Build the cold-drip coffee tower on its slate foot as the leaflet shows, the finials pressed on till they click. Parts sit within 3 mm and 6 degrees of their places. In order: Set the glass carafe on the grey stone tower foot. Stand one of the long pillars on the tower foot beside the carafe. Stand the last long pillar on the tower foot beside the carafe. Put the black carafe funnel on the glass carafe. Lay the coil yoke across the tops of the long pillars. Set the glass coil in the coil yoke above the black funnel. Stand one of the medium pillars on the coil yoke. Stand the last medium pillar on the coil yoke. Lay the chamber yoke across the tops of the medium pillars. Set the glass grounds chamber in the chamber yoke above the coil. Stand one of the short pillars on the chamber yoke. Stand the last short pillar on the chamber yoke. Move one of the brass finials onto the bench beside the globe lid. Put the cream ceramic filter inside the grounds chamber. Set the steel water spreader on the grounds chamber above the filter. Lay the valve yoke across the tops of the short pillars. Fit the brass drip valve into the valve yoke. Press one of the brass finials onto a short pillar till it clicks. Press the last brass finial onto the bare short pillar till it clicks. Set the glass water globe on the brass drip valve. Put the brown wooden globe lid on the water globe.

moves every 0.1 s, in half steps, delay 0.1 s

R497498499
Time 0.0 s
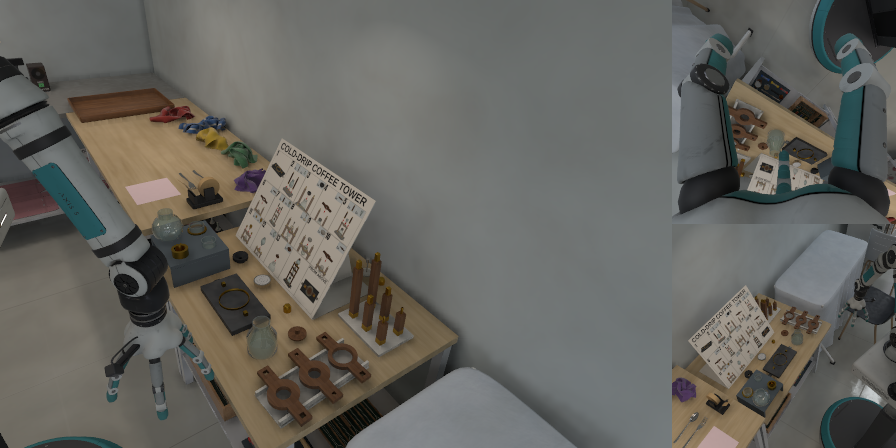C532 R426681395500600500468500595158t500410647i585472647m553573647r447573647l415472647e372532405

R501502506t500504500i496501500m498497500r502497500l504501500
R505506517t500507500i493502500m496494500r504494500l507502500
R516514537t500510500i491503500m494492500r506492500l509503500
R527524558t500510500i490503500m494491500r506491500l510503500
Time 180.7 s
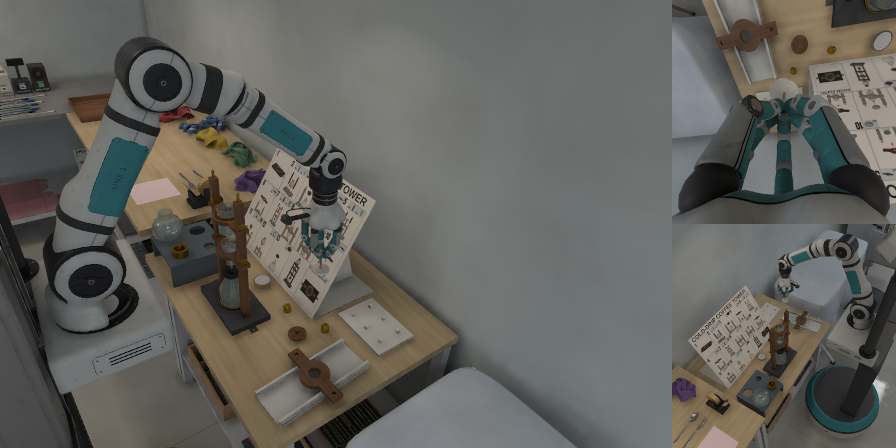C532 R501666482500600500544500590008t500487647i512496646m507509647r493509648l488496647e429550434

R498458496e503460501
R499456498e503460501
R499456498m488487490l516505490e503460501
R501456497e501458502
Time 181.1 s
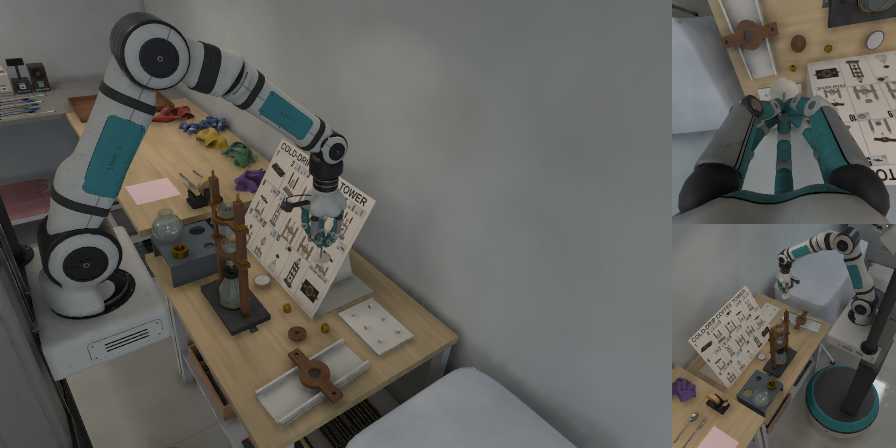C532 R501657483500600500544500590008t500487647i512496646m507509647r493509648l488496647e429541434

R500456496e503458501
R498456496e503458501
R498456496e501458502
R499454498e501458502
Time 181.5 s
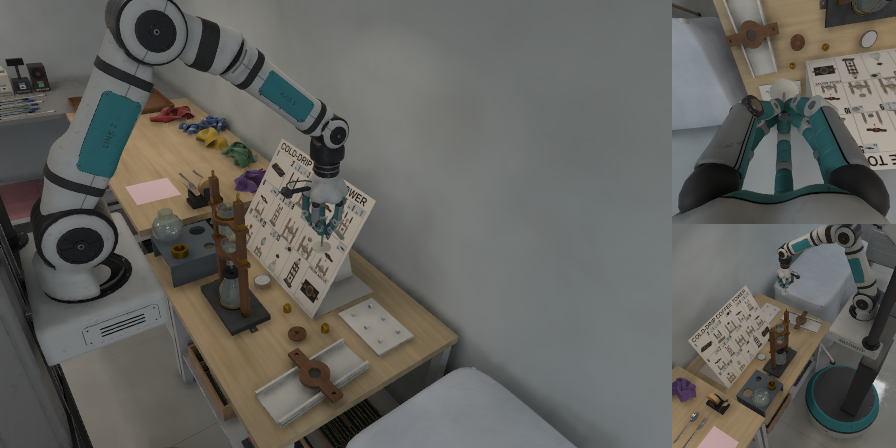C532 R501648482500600500544500590008t500487647i512496646m507509647r493509648l489496647e429532434

R499454498e501458502
R499458498e503460501
R498466496e503462503
R498472496e506466504
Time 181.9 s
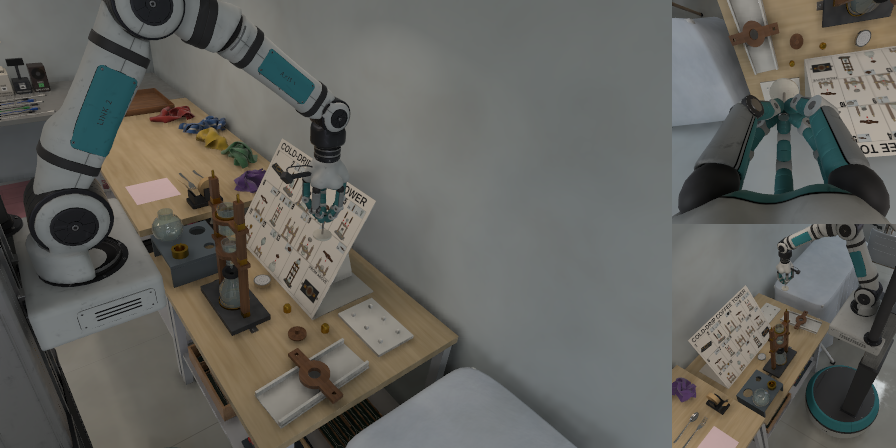C532 R501640483500600500544500590008t500487647i512496646m507509647r493509648l489496647e429522434

R498480496e503476503
R499486498e503488501
hold
hold
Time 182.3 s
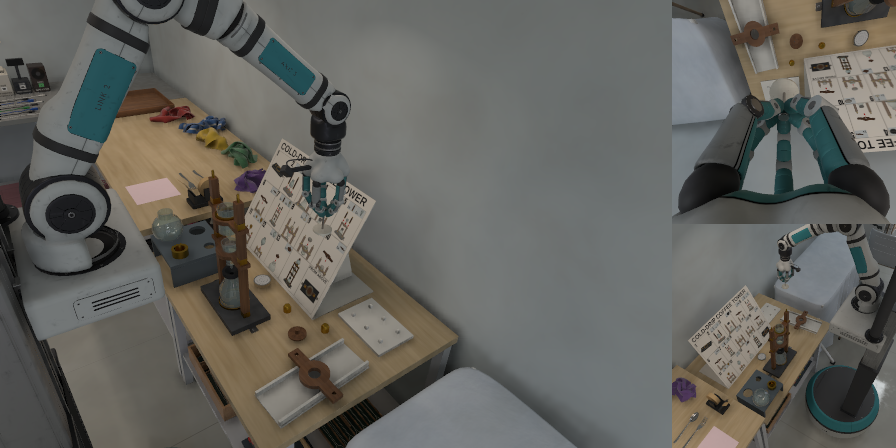C532 R501636483500600500544500590008t500487647i512496646m507509647r493509648l489496647e430517435

R498498496
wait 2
B500502500
B500510501
B500523501
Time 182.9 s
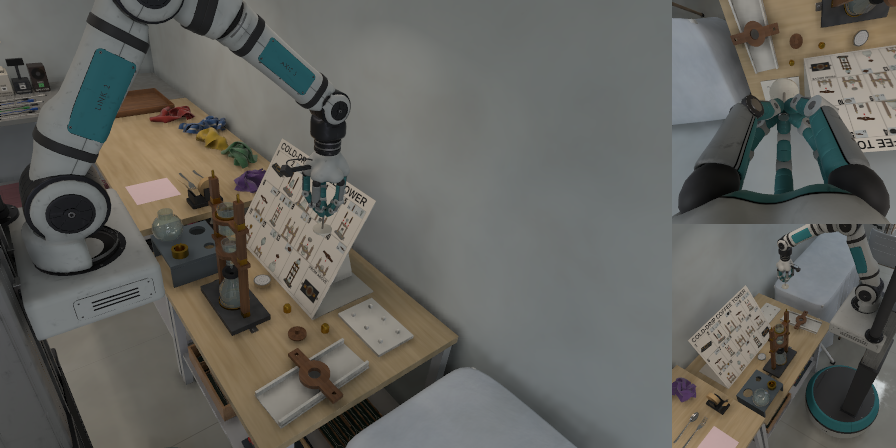C532 R501636483500600500544500590008t500487647i512496646m507509647r493509648l489496647e430517435

B500536502
B500547503
B500553504
B500554503
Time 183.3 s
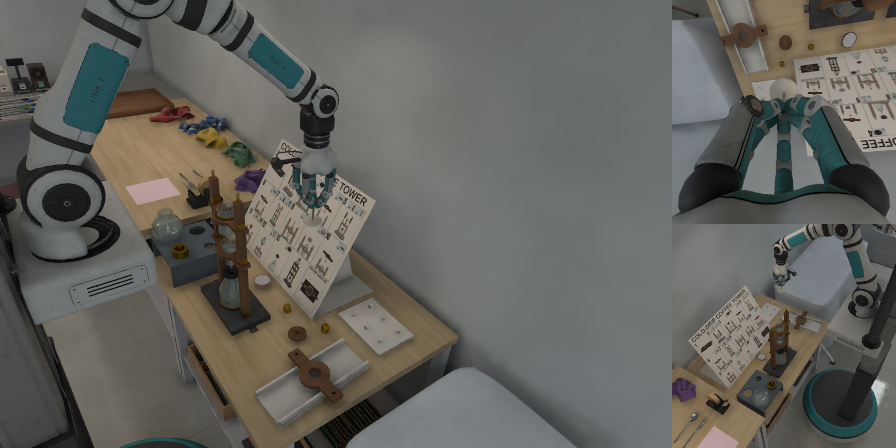C532 R492636494500600501543499590008t500487647i512496646m507509647r493509648l489496647e422517446

B500551503
B500543503
B500532502
B500519501
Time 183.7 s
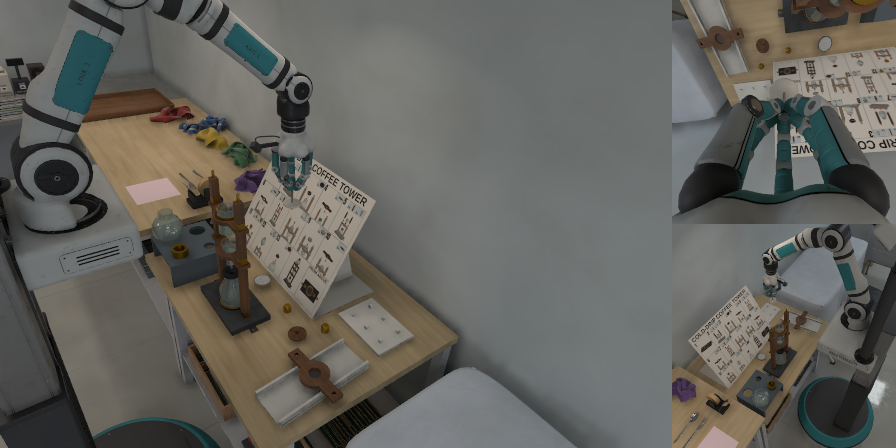C532 R478636514501600500542500591008t500487647i512496646m507509647r493509648l489496647e409517465

hold
hold
hold
hold
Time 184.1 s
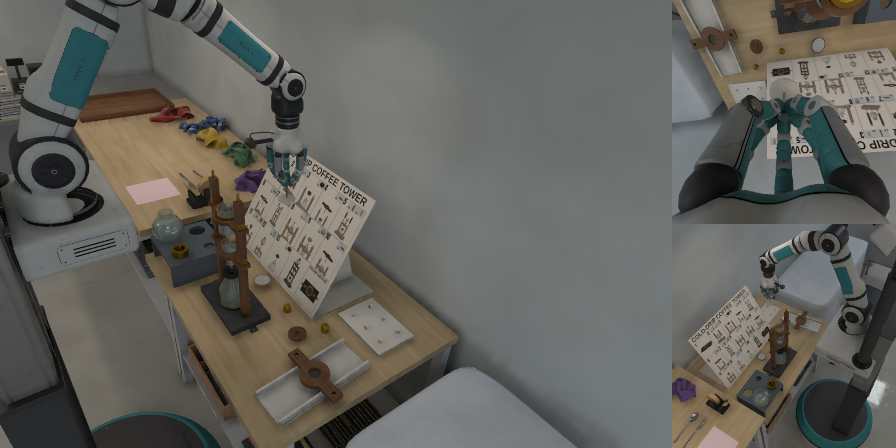C532 R476636517500600500542500591008t500487647i512496646m507509647r493509648l489496647e406517468

hold
hold
hold
hold
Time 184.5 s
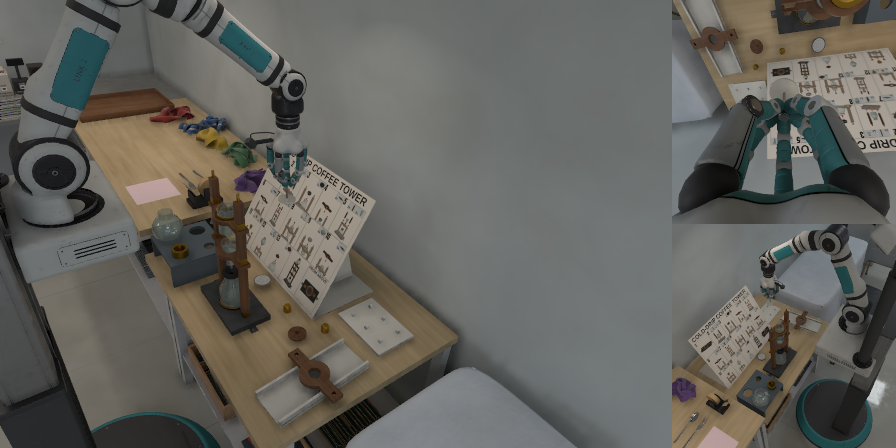C532 R476636518500600500542500591008t500487647i512496646m507509647r493509648l489496647e406517468

R486500497500498500500
R471500499500494500500
R454500500500482500500
R442502501500472500500
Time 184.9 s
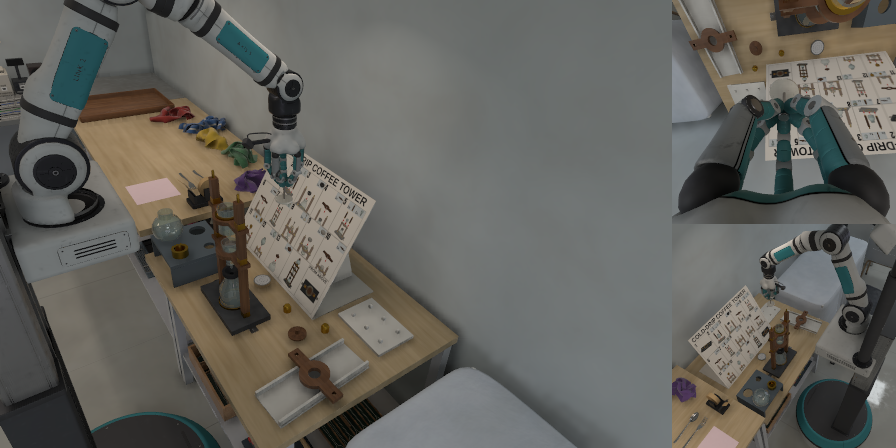C532 R473637518500600500540500591008t500487647i512496646m507509647r493509648l489496647e404516468

R434504502500466500500
R429504502500462500500
R429504502500460500500
R427504503501460502500
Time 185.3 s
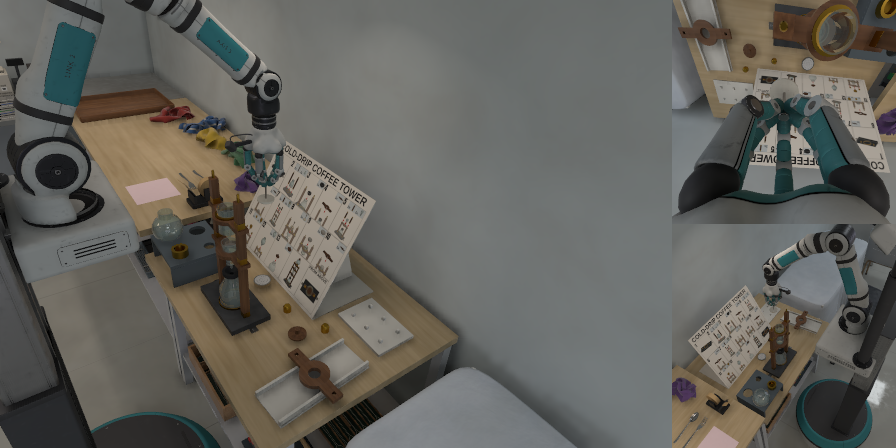C532 R459638519501600500517500598008t500487647i512496646m507509647r493509648l489496647e397513466

R429504502501462502500
R429504502500462500500
R429506502500466500500
R433508500501472502500t500512493i486503491m489486489r511484488
